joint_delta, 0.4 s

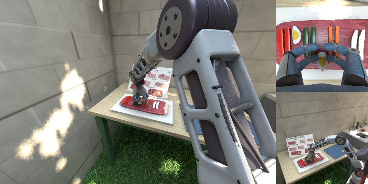R joints -17 31 95 -21 39 141, 953 135 66, 34 -13 -93, -35 -94 0, 12, tips 18 -16 129, 18 11 128, -18 17 130, -18 -17 130. Torso joints 309. Base. Camera 333 186 460, 89 -4 -46, -4 -100 0

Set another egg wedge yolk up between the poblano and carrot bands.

R500508506492487512501t500499500i500500500m500495497r500506498 B500500500
